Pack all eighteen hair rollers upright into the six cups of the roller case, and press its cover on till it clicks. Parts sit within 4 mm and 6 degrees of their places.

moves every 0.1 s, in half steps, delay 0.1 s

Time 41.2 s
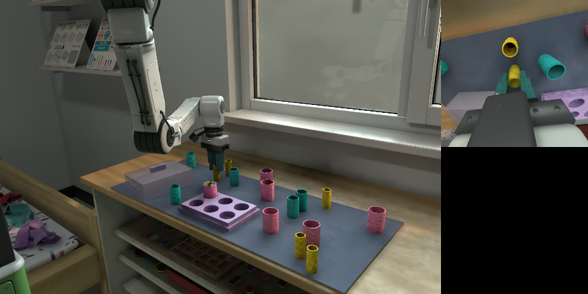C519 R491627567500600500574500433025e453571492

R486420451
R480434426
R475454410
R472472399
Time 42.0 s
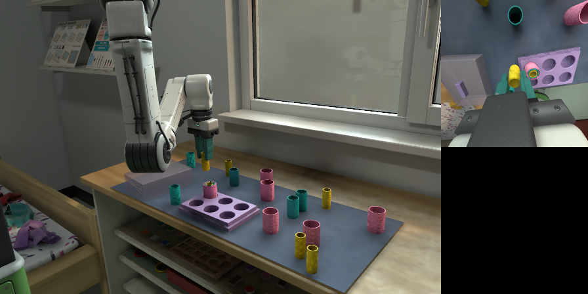C519 R482606536500600501574500433025e455574460

R470502398
R477508416
R483512440
R491514467
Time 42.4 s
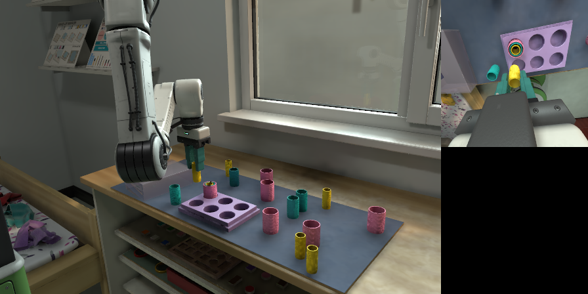C519 R477607515500600500574500433025e456568435

R497512489
R500508500
hold
R500500500
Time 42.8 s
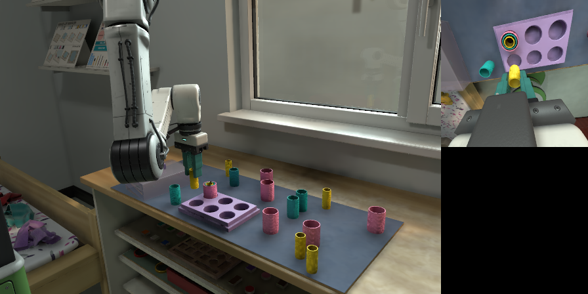C519 R476610511500600500574500433025e456566430

hold
R500506500
R500534500
R501566498e504496489
R501574498e506496490
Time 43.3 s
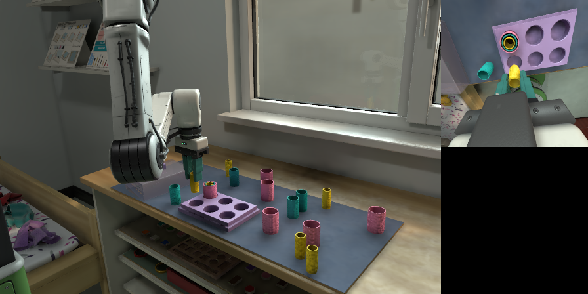C519 R476615511500600500574500433025e456566430

R500564500
R500542500
R500522500500502500510
R500508500500500500509
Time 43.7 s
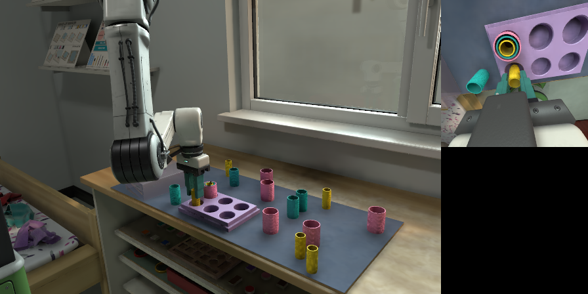C519 R476627511500600500574500433025e456565429

hold
hold
hold
hold
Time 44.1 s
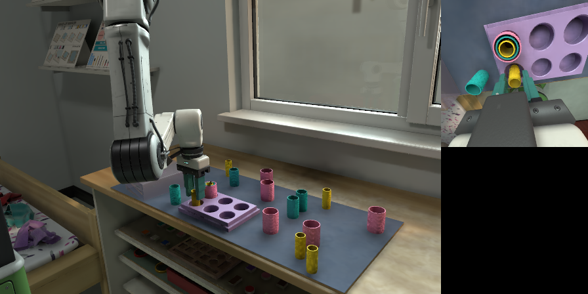C519 R476627511500600500574500433034e456565429

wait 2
R500468500
R499440506
R496440535
R492458567500500500515
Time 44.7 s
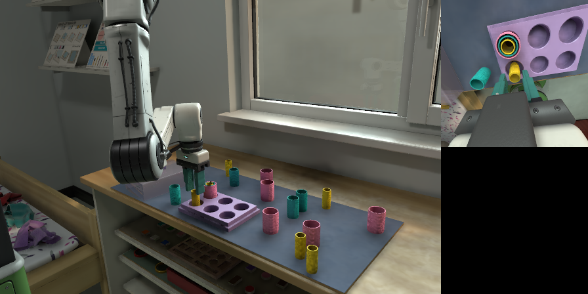C519 R476621511500600500574500433034e456565429

R489478593
R489494602
R487500605
R486498607
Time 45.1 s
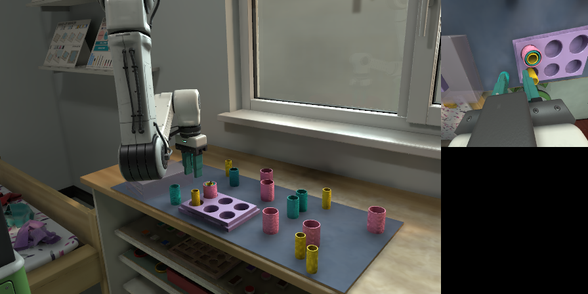C519 R474615529500600500574500433035e455572448

R487498608
R488500606
R489500604
R488498606
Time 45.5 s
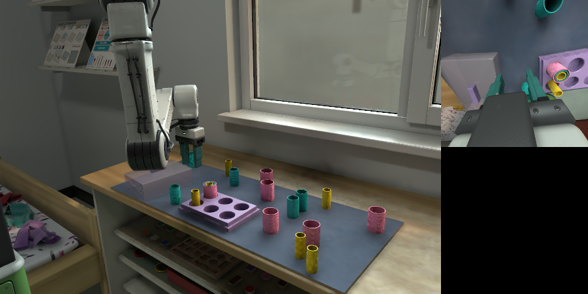C519 R471616552500600500574500433049e452574472

R487498608
R487498605
R488498603
R488498606
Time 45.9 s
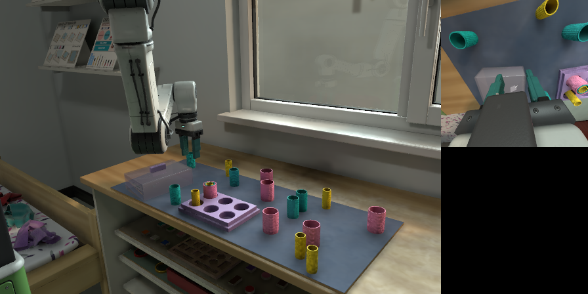C519 R468615575500600499574500433049e450571494

R488500606e485456600
R489502602
R488506583
R493510561
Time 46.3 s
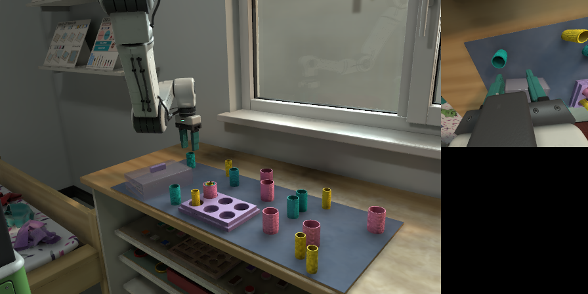C519 R466616597500600499574500433049e447561515

R496514532
R499512511
R500508500
hold
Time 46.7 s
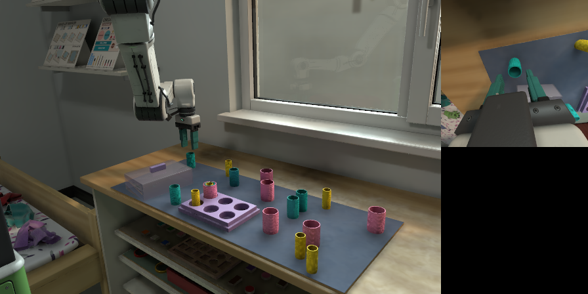C519 R465618606500600500574500433049e447556523

hold
hold
R501526498
R499550497500502500484
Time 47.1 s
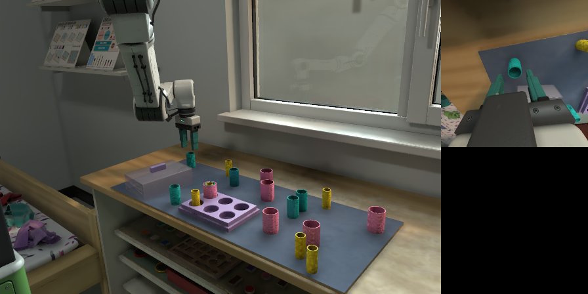C519 R465619606500600500574500433049e447556523

R499550497
R500534500
R500518500
hold
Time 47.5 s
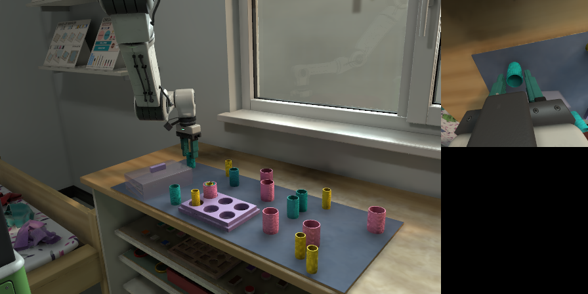C519 R465628605500600500573500432038e448556524

hold
R500502500500498500495
hold
hold
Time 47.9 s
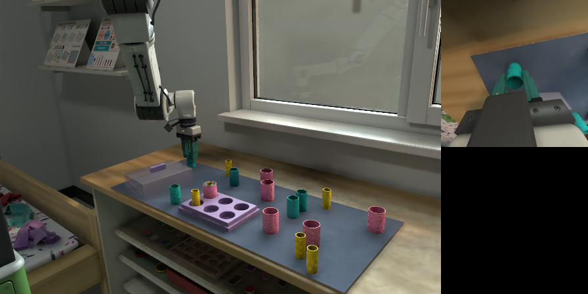C519 R465629605500600500574500432034e448556524

hold
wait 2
R499470497
R500438491
R502418471
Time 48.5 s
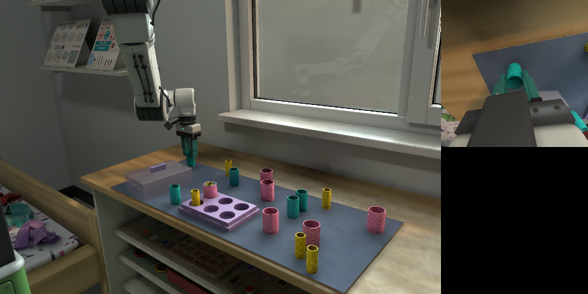C519 R465624605500600500574500433034e448556523

R507418447
R510432421
R511454403
R512474394
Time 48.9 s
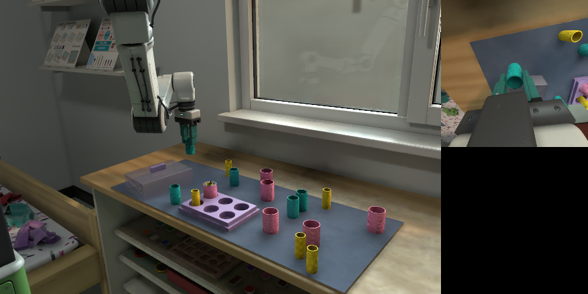C519 R467608589500600501574500433034e447565508

R512486390
R513494388
R513498388
R513500388
